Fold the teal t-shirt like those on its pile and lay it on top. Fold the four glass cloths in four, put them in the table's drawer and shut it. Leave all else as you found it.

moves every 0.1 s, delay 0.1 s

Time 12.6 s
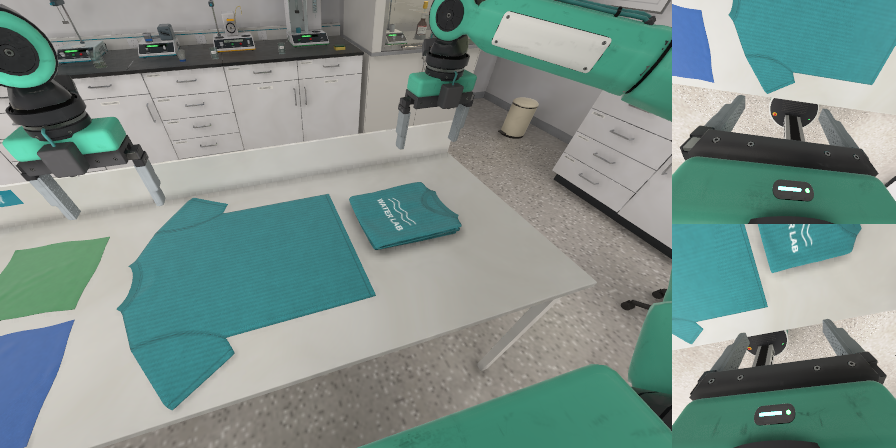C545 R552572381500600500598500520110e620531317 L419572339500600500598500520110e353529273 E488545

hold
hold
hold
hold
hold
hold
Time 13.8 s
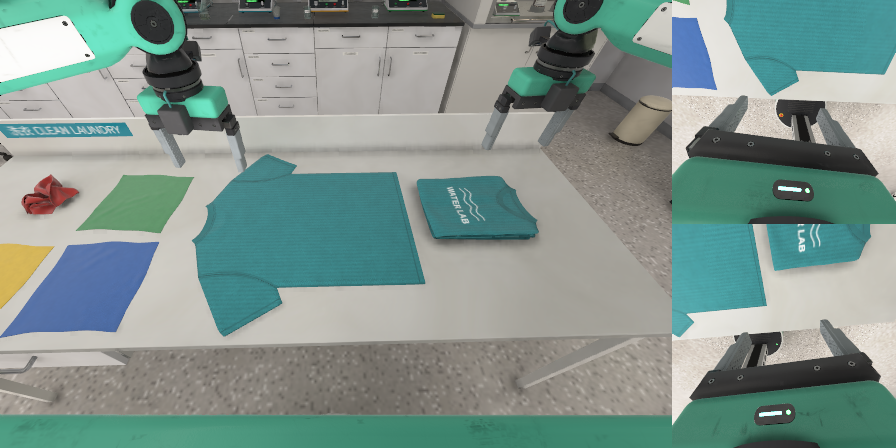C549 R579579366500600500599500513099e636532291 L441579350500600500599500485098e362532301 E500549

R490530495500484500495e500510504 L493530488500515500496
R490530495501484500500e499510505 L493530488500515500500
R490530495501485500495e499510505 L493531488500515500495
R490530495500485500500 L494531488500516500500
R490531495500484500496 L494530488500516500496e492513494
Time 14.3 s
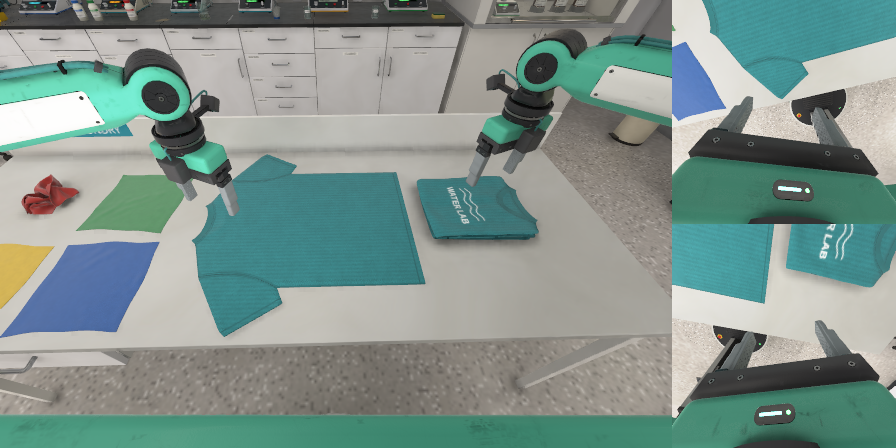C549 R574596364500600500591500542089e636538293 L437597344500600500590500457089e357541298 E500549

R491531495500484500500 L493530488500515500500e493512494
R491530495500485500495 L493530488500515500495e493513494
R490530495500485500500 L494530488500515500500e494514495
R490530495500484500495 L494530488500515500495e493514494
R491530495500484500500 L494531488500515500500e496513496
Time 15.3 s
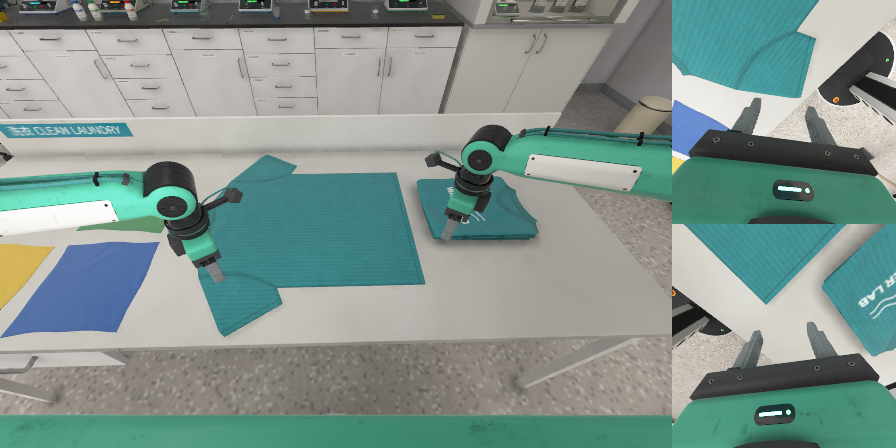C549 R564630360500600500552500585066e633552300 L431630333500600500553500415066e350556291 E500549

R491530496500485500500 L494530488500515500500e497510496
R490529496500484500495 L494530488500515500496e499508498
R491530495500484500500 L494530488500516500500e499509498
R491532495501485500495 L493531488500516500495e498510497
R491530495501485500500 L493530489501515500500
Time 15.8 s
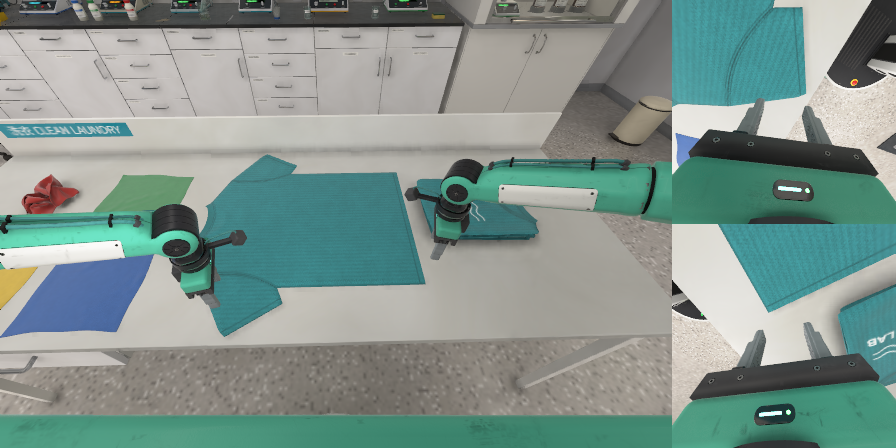C549 R558649357500600499521500598052e628558305 L427649326500600499522500402052e348562288 E500549

R491529495500485500500 L494529489501514500500
R493523496500488500500 L496522491500511500500
R495515497500492500500 L497514493500508500500
R498507498 L499507496500504500500
hold
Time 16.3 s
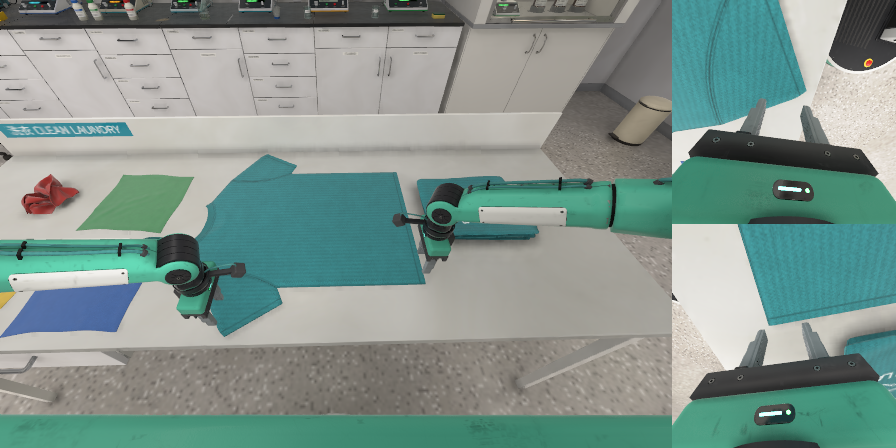C549 R554662356500600500500500600052e624565309 L424662322500600500501500400052e348567286 E500549

hold
hold
L500499499
hold
R501498499 L500498498
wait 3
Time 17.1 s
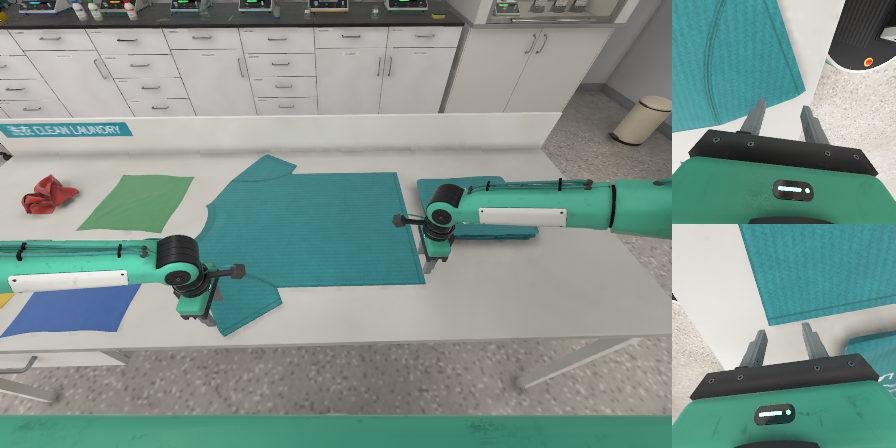C549 R554662356500600500500500600052e624565309 L424662322500600500501500400052e348567286 E500549

R499504500500499500500 L502505500
R499510501 L503511501
R498517503 L503517501
R497520504501500501500 L504520501500501499500
R498516503 L504516501
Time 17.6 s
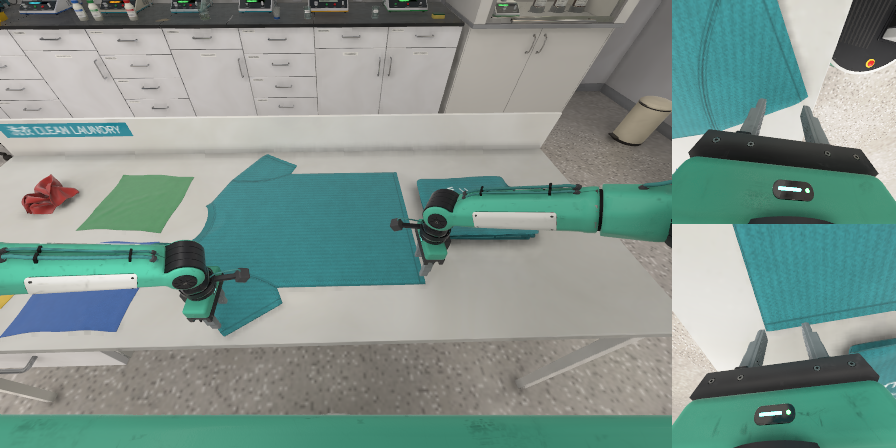C549 R554666357500600500499500600052e622568310 L425667322499600500501500400052e349569289 E500549

R499510502 L503511500
R499505500 L501505500501500500500e503500505
hold
hold
hold
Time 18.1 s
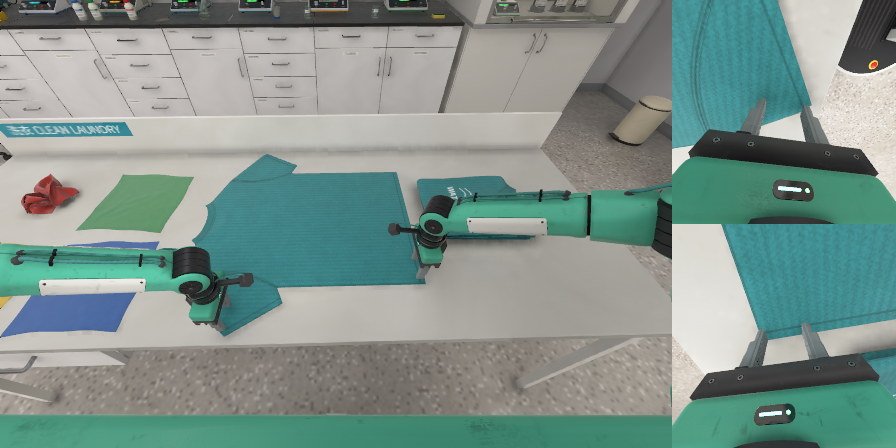C549 R553672358500600500499500600052e621571311 L426672323500600500500500400052e351571291 E500549

L501499499
R500500500 L501500499
R500501500 L501501499
R500502499 L500502499
R501502498 L500502499
R501502498 L500502499
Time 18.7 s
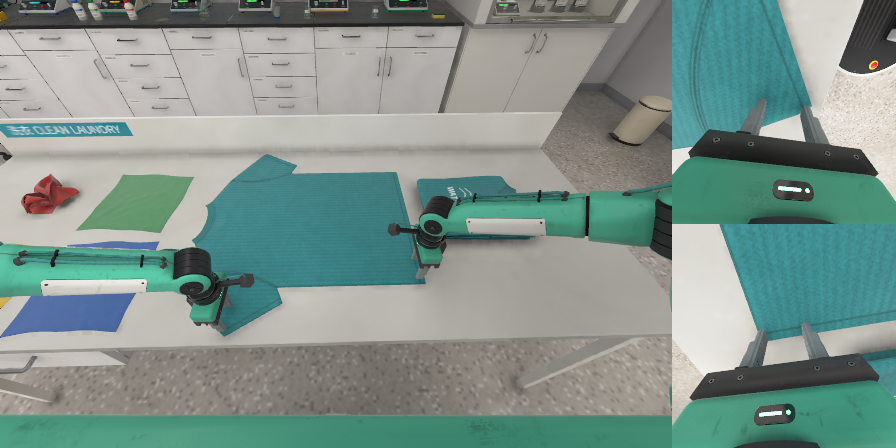C549 R553673358499600500499500600052e620571311 L426673323500600500500500400052e351572291 E500549

R500502499 L500502499
R500503499 L500502499
R500502499 L500501499
R500502499 L500501499
R500502499 L500502499
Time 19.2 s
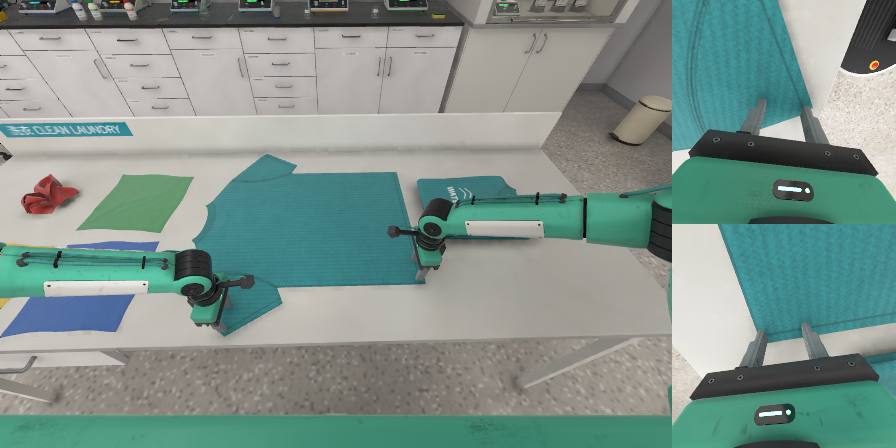C549 R553674358499600500499500600052e620572311 L426674323500600500500500400052e352572291 E500549

R501502499 L501502499
R501502500 L500502499
R501502500 L500502499
R500502499500500500497 L500502499
R500502499 L500501499500500500497
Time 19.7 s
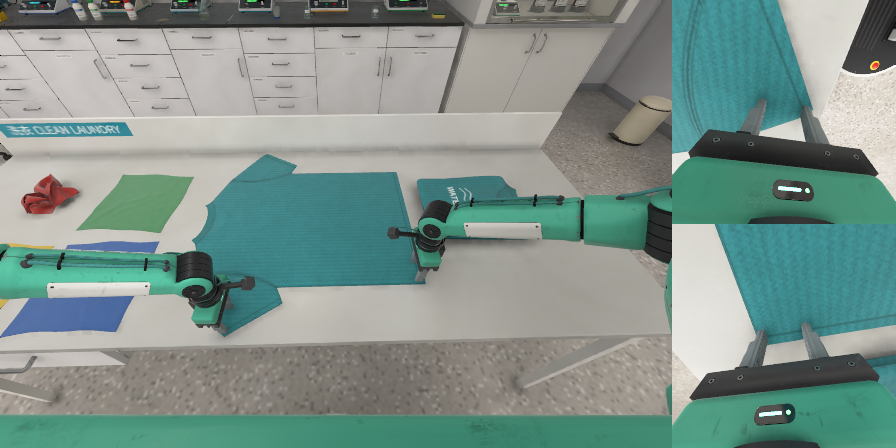C549 R553676358500600500499500600052e620573311 L426676323500600500500500400052e352573291 E500549

R500502499 L500501499500500500508
R500502499 L500502499
hold
hold
hold
R500502499
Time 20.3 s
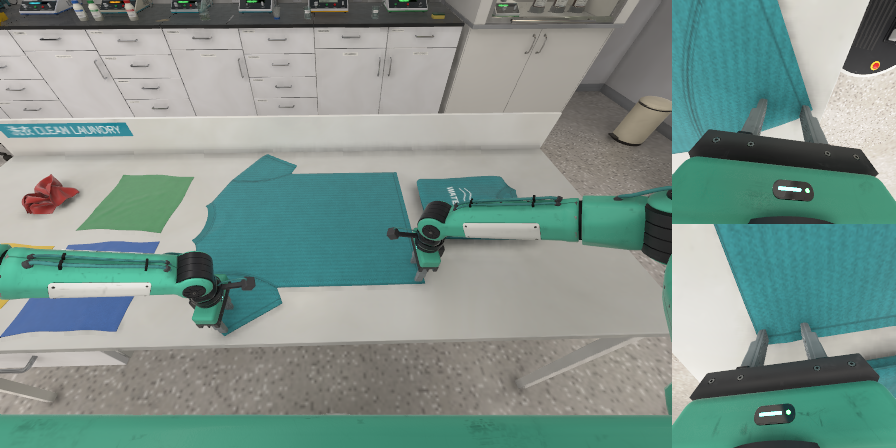C549 R553677358500600500499500600049e619574312 L426676323501600500500500400050e352573292 E500549

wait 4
R500502499500500500496 L500502499500500500495
hold
L500501499
hold
R500502498500500500495 L500502499500500500495
hold
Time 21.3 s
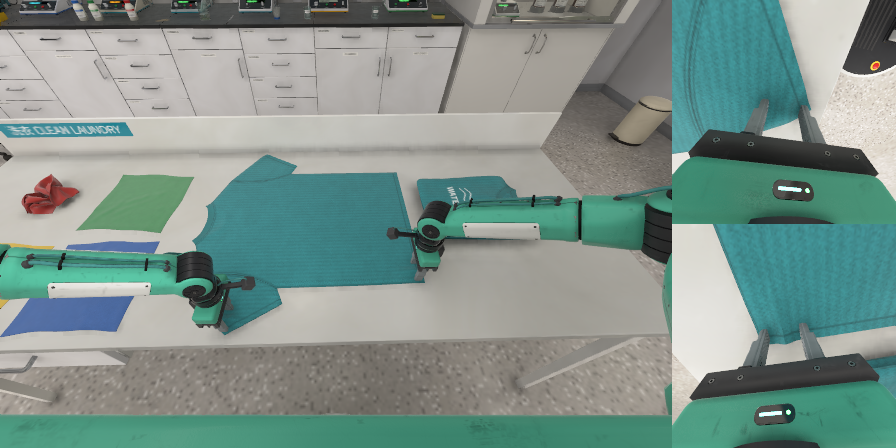C549 R553676358500600501499499600045e619574312 L426676323501600500500500400045e352573292 E500549

L500501499
hold
R501502499499500500494 L500502499500500501494
hold
L500501499
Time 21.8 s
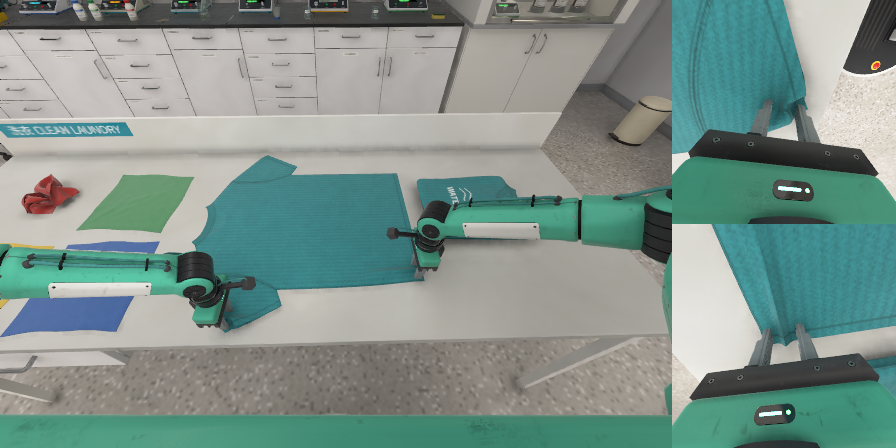C549 R553676358500600500499500600034e619574312 L426676323500600501500501400035e352573292 E500549

R500502498
R500503498500500500495 L500502499500500500495
hold
R501502498
hold
R500502498500500500495 L500501499500500500495
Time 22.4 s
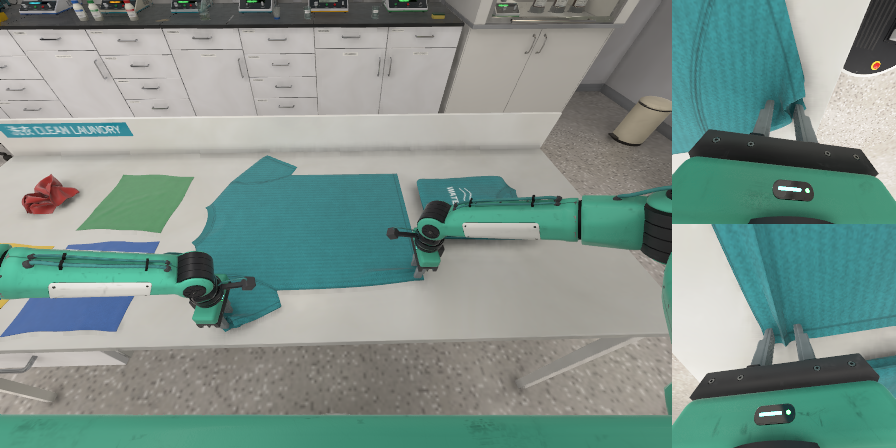C549 R553676358500600500499500600030e619574312 L426676323500600501500501400030e352573292 E500549

hold
hold
L500502499
R501503498500500500495 L500502499500500500494
hold
R501502498
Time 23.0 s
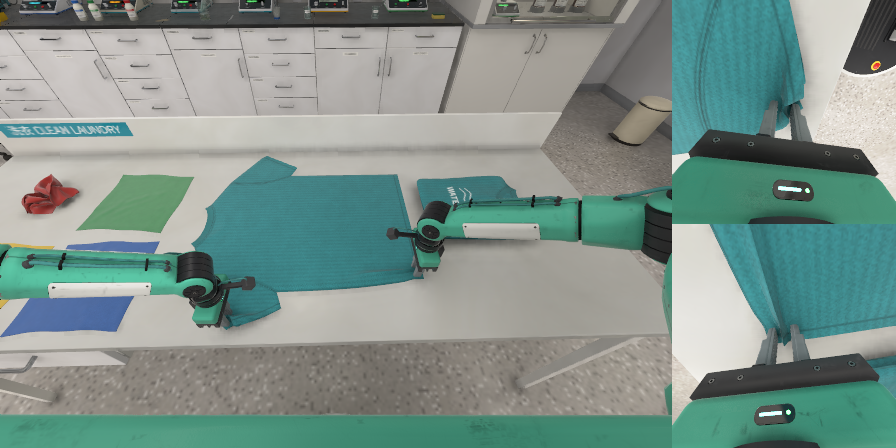C549 R553677358500600501499499600020e619574312 L426676323501600501500501400020e352573292 E500549

R501502499499500500500
R500503499499500500494 L500501498500500500495
hold
L500502499
R501502498
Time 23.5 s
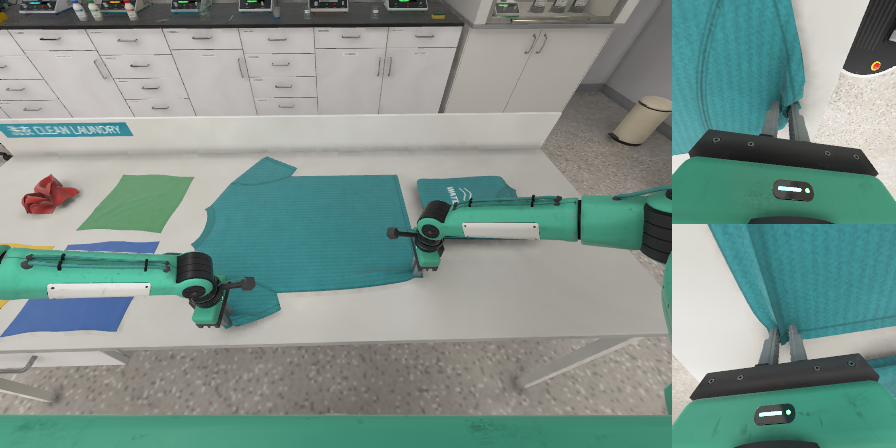C549 R553676359500600500499500600015e619574312 L426676323501600501500501400015e352573292 E500549

R501502498500500500495 L500502499499500501495
hold
L500501499500500500500
hold
R500503498499500500496 L500502499500500500497
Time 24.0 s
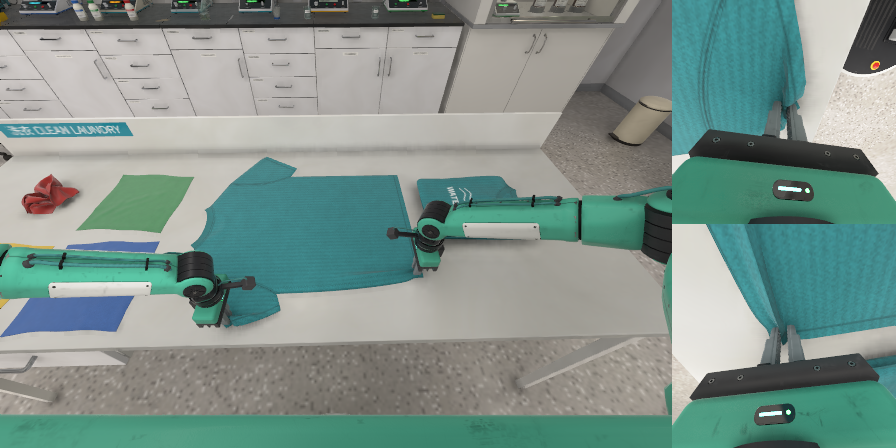C549 R553676359500600501499499600011e619574312 L426676323500600500500500400010e352573292 E500549

hold
R500502498
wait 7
R501503498
hold
R500502498
hold
hold
hold
hold
R501503498 L500501499
hold
L500502499
R500502498
hold
hold
R501503498
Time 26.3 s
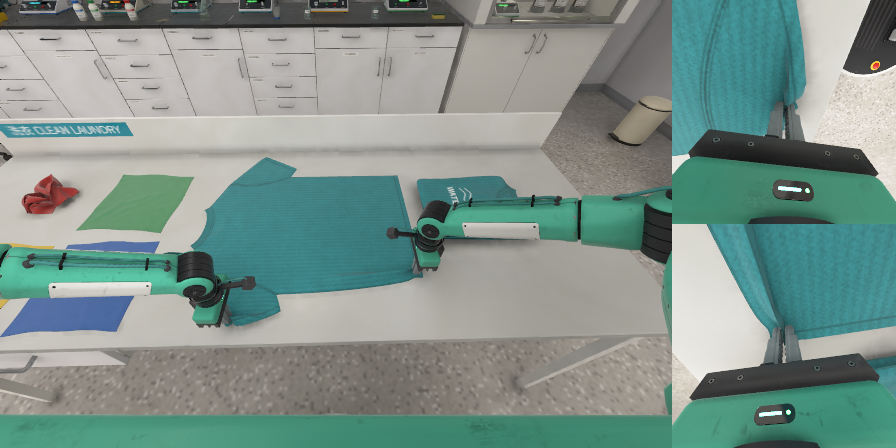C549 R553676358500600500499500600006e619574312 L426676323501600500500500400005e352573292 E500549

hold
hold
R500502498
hold
hold
R501503498
hold
L500501499
R501502498
L500502499
hold
R500503498
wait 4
R501502498
hold
hold
R500503498
hold
hold
hold
R501502498
hold
hold
R500503498
L500501499
hold
L500502499
R501502498
hold
hold
hold
R501500493 L500499493
R501497486 L500497486500499501500
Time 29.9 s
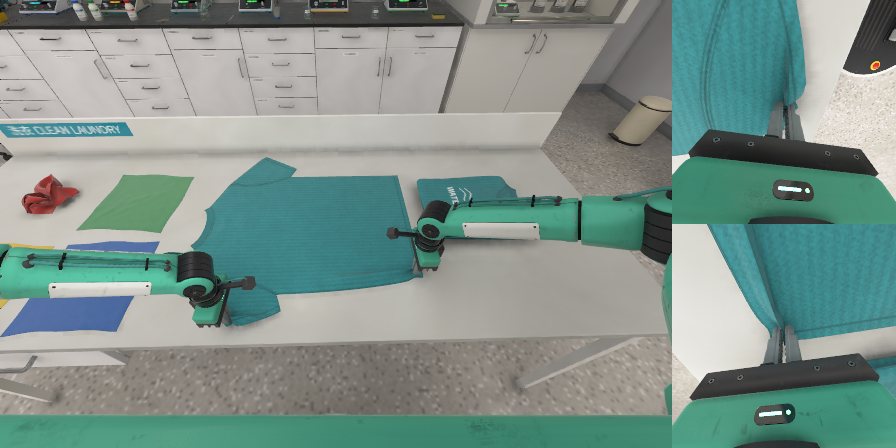C549 R553676358500600500499500600006e619574312 L426676323501600500500500400005e352573292 E500549

R501495478 L500495478500499501495
R501495473 L501492474
R501495481 L501489482
R500495493 L500486494
R500494500 L501481502
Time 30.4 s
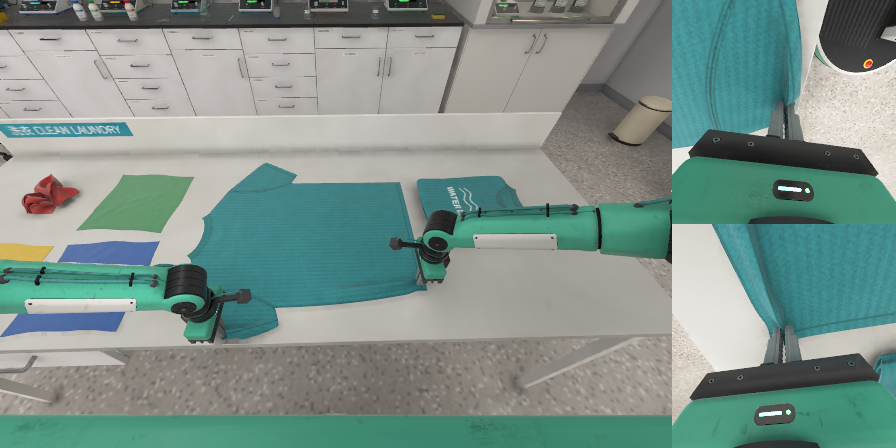C549 R553674349500600500499500600005e624573308 L426673314500600500501500400004e349573287 E500549

R500493501 L500476507
R500492501 L500472509e499485501
R500492501 L501471509
R500493502 L501473510499500500500
R500494502499500500500 L500476512
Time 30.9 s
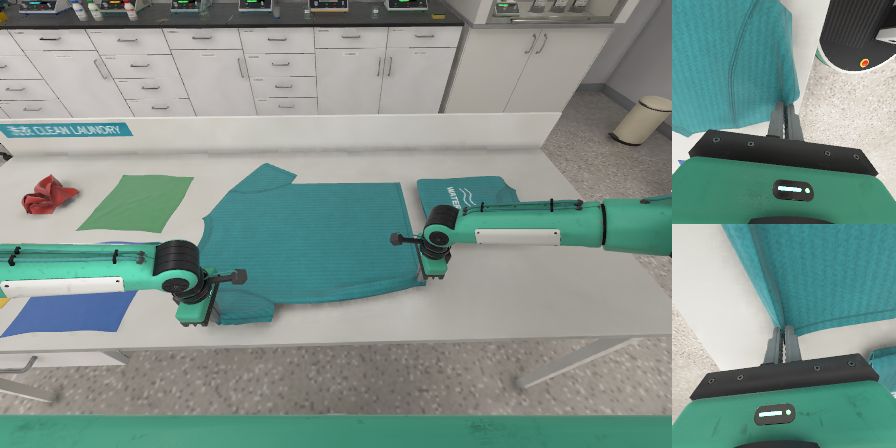C549 R553671349500600500499500600005e624571308 L426658318500600500501500400004e347567286 E500549

R500495503498500500500 L500478513498500500500
R501495503496500500500 L500480515496500500500
R501494504495500500500 L500482517495500500500
R500494505496500500500 L500482519495500500500
R500495505496500500500e491497508 L500483520496500500500
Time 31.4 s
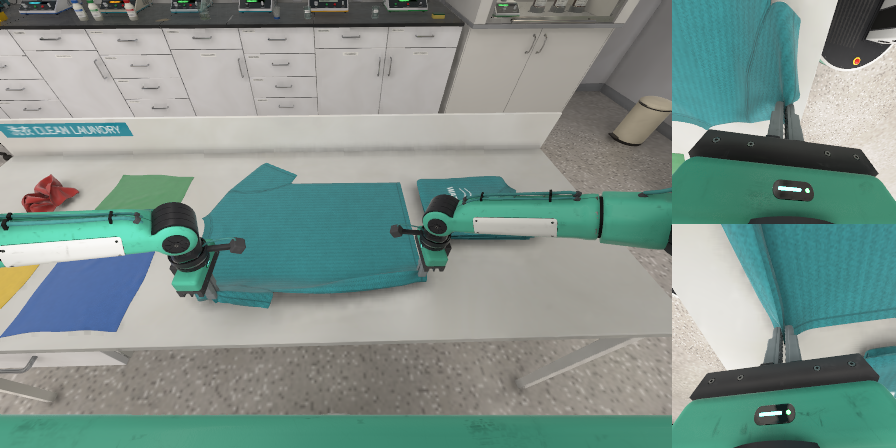C549 R553668352500600494499506600005e623570309 L426647327500600493501493400004e348562288 E500549

R500495505495500500500 L500485521496500500500
R500496506495500500500 L500488521495500500500e510492516
R500497505496500500500 L500490521495500500500
R500497505496500500500 L500491521496500500500
R501497505495500500500 L500492522496500500500
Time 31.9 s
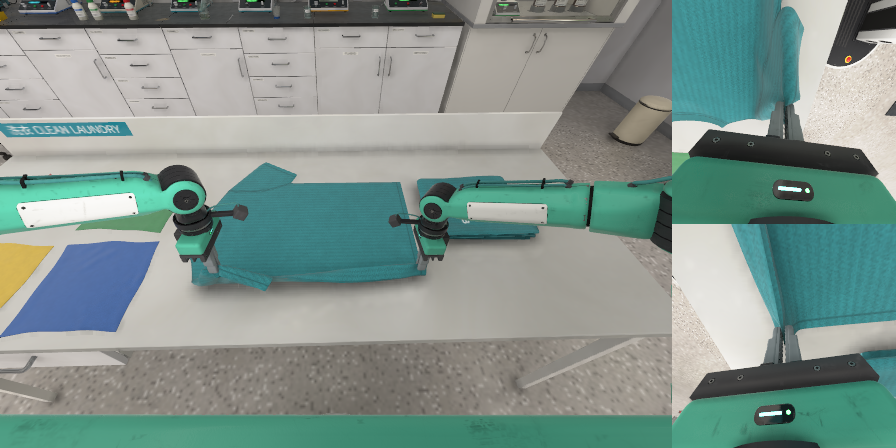C549 R553666355500599485499515599005e620569312 L426640339500599484501484401004e353557295 E500549

R500498504495500500500 L500493522495500500500
R500498505495500500500 L500494523495500500500
R501498506495500500500 L500495523495500501500
R500498506496500500500 L500496523496500500500
R500499504497500500500 L500497519497500500500
